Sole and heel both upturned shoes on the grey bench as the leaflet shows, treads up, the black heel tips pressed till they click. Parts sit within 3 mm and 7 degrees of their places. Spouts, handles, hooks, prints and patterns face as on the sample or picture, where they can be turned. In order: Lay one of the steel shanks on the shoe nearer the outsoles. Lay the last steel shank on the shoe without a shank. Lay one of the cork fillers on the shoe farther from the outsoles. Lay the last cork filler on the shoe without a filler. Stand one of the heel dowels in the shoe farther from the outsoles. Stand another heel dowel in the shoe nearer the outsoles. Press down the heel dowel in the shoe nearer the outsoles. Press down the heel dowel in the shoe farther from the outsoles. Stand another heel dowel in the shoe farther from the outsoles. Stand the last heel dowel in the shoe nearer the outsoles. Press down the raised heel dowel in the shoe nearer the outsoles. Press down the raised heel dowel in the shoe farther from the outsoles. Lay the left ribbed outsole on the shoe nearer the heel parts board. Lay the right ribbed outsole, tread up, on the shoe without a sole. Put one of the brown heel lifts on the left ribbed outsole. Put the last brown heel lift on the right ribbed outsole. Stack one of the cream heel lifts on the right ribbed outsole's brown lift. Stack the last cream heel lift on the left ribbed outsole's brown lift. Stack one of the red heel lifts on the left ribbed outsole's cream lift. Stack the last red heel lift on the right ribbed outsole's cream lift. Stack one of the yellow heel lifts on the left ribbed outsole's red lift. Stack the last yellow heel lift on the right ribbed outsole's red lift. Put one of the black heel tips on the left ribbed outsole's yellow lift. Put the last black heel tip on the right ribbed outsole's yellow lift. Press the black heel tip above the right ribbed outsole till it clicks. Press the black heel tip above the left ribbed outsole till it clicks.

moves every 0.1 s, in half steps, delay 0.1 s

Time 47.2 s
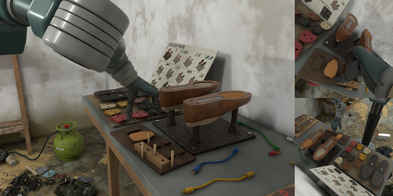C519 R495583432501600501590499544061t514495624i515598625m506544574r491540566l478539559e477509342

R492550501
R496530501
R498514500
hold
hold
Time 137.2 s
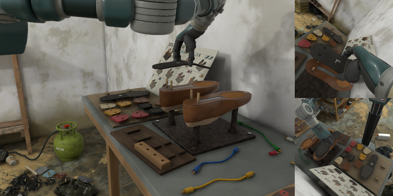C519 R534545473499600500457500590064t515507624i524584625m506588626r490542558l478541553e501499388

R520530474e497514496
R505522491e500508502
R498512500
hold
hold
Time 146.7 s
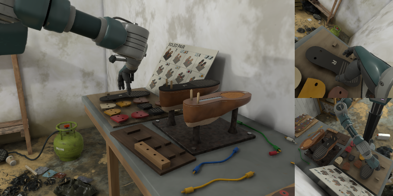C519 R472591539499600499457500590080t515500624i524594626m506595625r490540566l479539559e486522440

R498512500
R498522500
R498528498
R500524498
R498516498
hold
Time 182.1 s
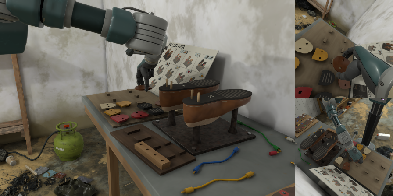C519 R496577514500600499466500594058t515510625i524583625m506583625r490541559l478540553e498514415

R532420417500494500500
R534426415498494502500
R535428411498494500500e503466422
R537434408498494500500e499466425
R539438406498494500500e493472422
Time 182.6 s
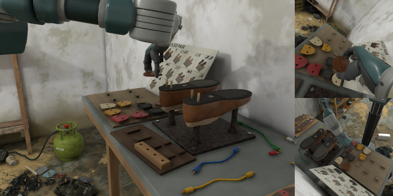C519 R507555489500600500461500592058t515510625i524583625m506583625r490541559l478540553e501503389

R538448404498494502500e490476429
R540458402
R540476402498496500500
R531504422500496500500
R521530448
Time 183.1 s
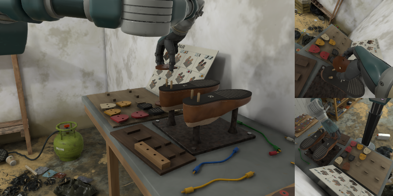C519 R517547466499600499457500590058t515510625i524583625m506583625r490541559l478540553e498499373

R510538474498498500500
R503528493
R496516501
hold
hold
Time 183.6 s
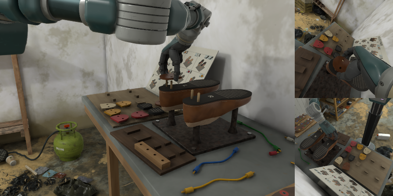C519 R519554461499600499456500590058t515510625i524583625m506583625r490541559l478540553e496502369

hold
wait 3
R498504502501500504500
R499508504499500508500
R496508503
R496506501
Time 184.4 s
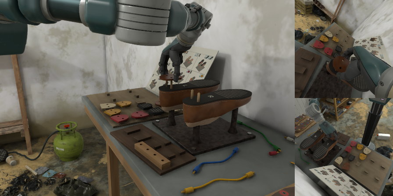C519 R519555461495600499456499590058t515510625i524583625m506583625r490541559l478540553e496503370

R496508501t499507499r500501499
R496508501
R498506502
hold
hold
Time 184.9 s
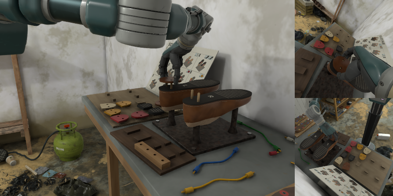C519 R519557461495600499456499590058t515510624i524583625m506584625r490542558l478540553e496504370

R496498501
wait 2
R498508500500500502500
R498518500
R498522500
R498520500e500502502
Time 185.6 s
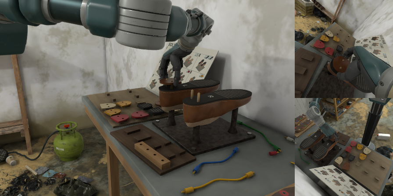C519 R519559461494600499456499590058t515510624i524583625m506584625r490542558l478540553e496506371

R496512501t501507500m500497500
hold
hold
Rt501506500i500498500m500498500
Rt500502500i500499500m500499500
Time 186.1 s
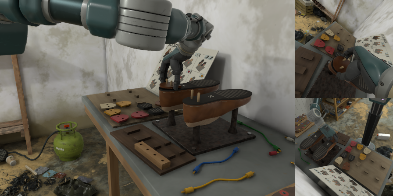C519 R519562461494600499456499590058t515510624i524583625m506584625r490542558l478540553e496505371

Rt500499500i500501500m500501500
Rt500499500i500501500m500501500
Rt500498500i500502500m500502500
Rt500497500i500503500m500503500
R498498500t500494500i500506500m500506500r500500501l500500501
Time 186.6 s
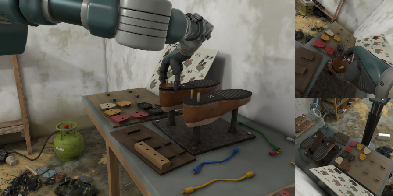C519 R519562461494600499456499590062t515508624i524585625m506586625r490542558l478540553e496505371

Rm500504500r500499504l500500502
Rt500497500r500499504
Rr500500504l500500502
Rr500500503
Rl500500502
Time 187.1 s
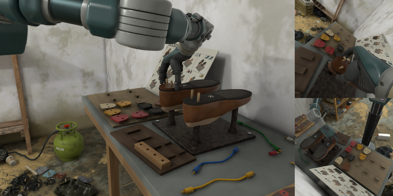C519 R519562461494600499456499590072t515503624i524590625m506590625r490541563l478540556e496505371

Rt500501500r500500502
Rl500500502
R496496501r500499502
R496488501
R498476502l501499502
R498456513500498498500
R497442529
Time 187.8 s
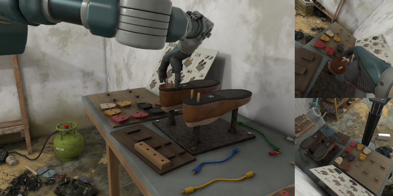C519 R519559461494600499456499590072t515503624i524590625m506590625r490540566l478540559e496504370

R493450564500496498500
R493474599500494498500e525490589
R492504617500490498500e523502612
R492526619502490498500e513514613
R491546611502490498500e503526611
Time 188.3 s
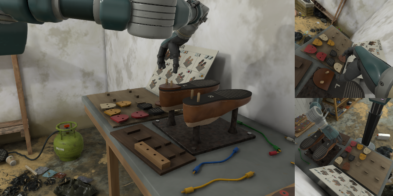C519 R519551480496600498452499588072t515503624i524590625m506590625r490540566l479539560e501502387

R492560605501490496500e496528616
R492574597501490496500
R493584588501490496500
R494596572501490496500
R495602556501492496500
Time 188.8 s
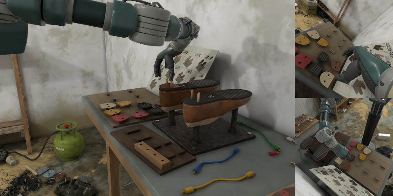C519 R517568507498600499444500583072t515503624i524590625m506590625r490540566l479539560e498510417

R496596535502494498500
R495580519502496498500
R497556507
R498534500
R498514498
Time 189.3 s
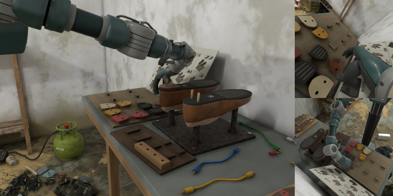C519 R517591516499600499439500580072t515503624i524590625m506590625r490540566l479539560e488521436

hold
hold
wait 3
R496510499
R496522499
R494528501
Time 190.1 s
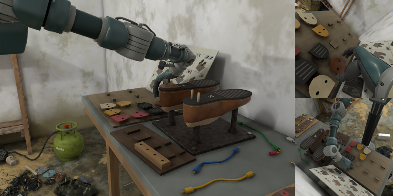C519 R517594515500600499439500580072t515503624i524590625m506590625r490540566l479539560e487522437

R496524501
R496514501
R496504499
hold
hold
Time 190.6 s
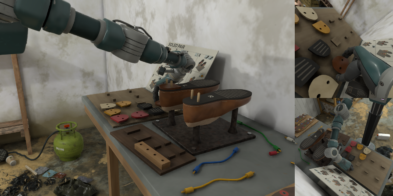C519 R517598516499600499439500580072t515503624i524590625m506590625r490540566l479539560e484523441

hold
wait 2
R493498497
hold
R495498497
hold
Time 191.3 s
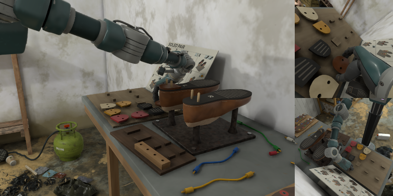C519 R517598515500600499439500580072t515503624i524590625m506590625r490540566l479539560e485524440

hold
Rt500506500i500495500m500495500
hold
Rt500505500i500495500m500495500
Rt500505500i500495500m500495500
Rt500500501i500495500m501500500
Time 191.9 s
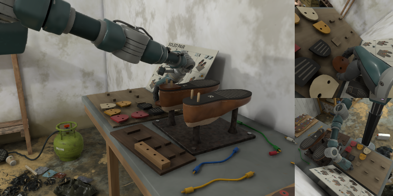C519 R517598515500600499439500580061t515508624i524584625m506585625r490540566l479539560e485524440

Ri500495500
Rt500503500i499500500m500498500
Rt501509499i499499500m500496499r500500498l500500498
Rr500500497
Ri500497500l501500497
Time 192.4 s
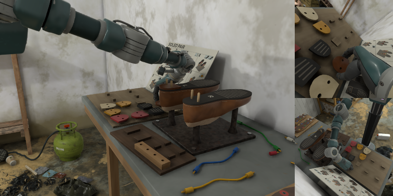C519 R517598515500600499439500580059t515509625i523582626m506584625r490540566l479539559e485523440

R496492499t500506500m500496500r500500497
R496482499r500500497l500500498
R495462497r500500497l500500498e523480480
R497440492
R499418484500504500500r500501498l500501498
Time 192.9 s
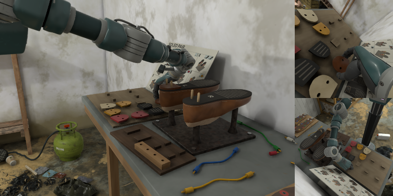C519 R516595515500600499439500580059t515509624i524582626m507584625r491540561l479539556e487522437

R500398476500506500500
R503390461500508500500
R507394444500510500500t499507500r499501499l500501499
R512406427500510502500e529454410
R516416414500510502500e523456409
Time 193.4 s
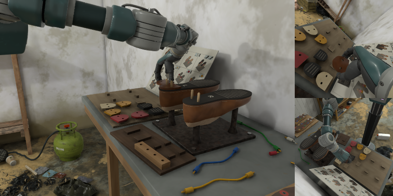C519 R518570507500600499444501583059t515510624i524582626m507584626r490541559l479541553e498511417

R516428406500512502500e514462402
R517438400498512500500
R518450393498512500500
R521458389500512500500
R523468386500514502500
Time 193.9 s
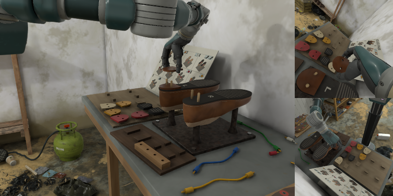C519 R524551482500600499453501588059t514510625i524582626m507584626r490541559l478541553e501501390

R521476385500512502500e475488405
R521484385498512500500e473486413
R523490384498512500500e468492418
R523498384500510500500e464496423
R523508384500508500500e464500431
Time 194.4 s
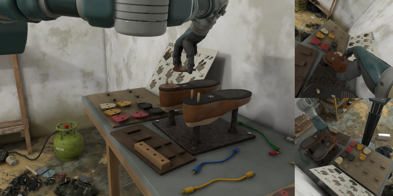C519 R530545451499600500464500593059t514510625i524582626m507584626r490541559l478541553e494498364

R519518399500506500500e466500443
R515528420498506500500
R508534450
R502532477
R499520496
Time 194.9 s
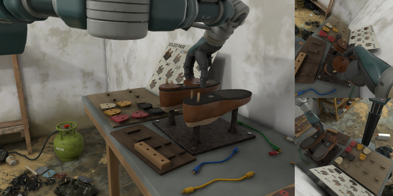C519 R536552426499600500470500595059t514510625i524582626m507584626r490541559l478541553e486499351

hold
Rt501506500r500501499
hold
hold
hold
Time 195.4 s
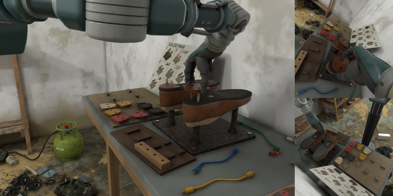C519 R536554426499600499470500595059t515509625i524582626m507584626r490542558l478541553e486500351

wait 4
R499500504
hold
hold
hold
R496502499500498500500
R498506498500494500500
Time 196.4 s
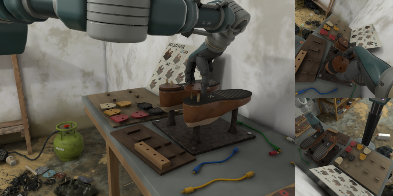C519 R536554427499600499469500595059t515509625i524582626m507584626r490542558l478541553e487500351

R498508500
R498506502
R496506501
R496508501
hold
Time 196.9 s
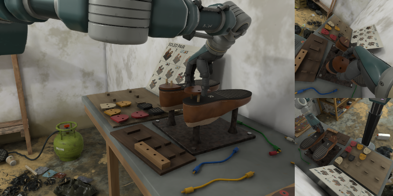C519 R536556426499600499467500594059t515509625i524582626m507584626r490542558l478541553e487500352

hold
hold
R496502501
R496506503
R497506505
